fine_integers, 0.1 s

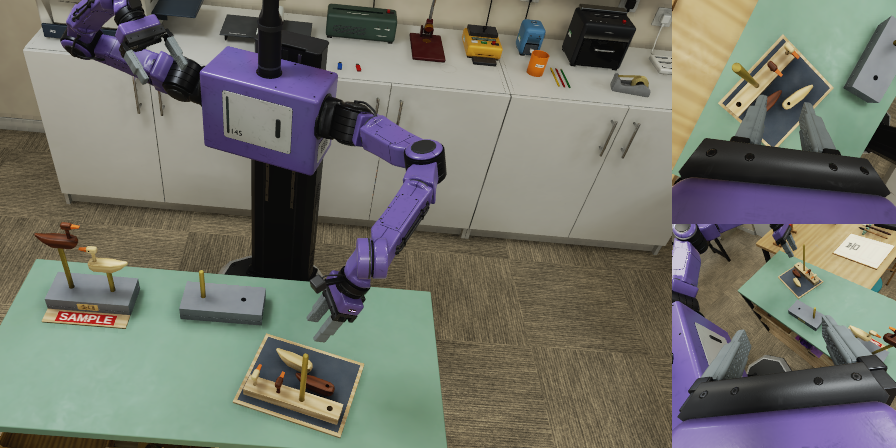R 311 -153 1283, 34 73 -59, 90 -44 -2, 94. L 631 364 975, 26 -37 -89, -81 -58 0, 44. Base. Camera 1422 572 2015, -72 -18 -67, -32 94 9
31098,-15277,128332,-20701,-12831,-10339,9400,63143,36373,97501,25465,-13058,6111,4386,0,0,0

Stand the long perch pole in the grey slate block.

31112,-15288,128325,-20700,-12827,-10333,9400,65215,37022,99615,26533,-11094,6760,4386,5,-1,2
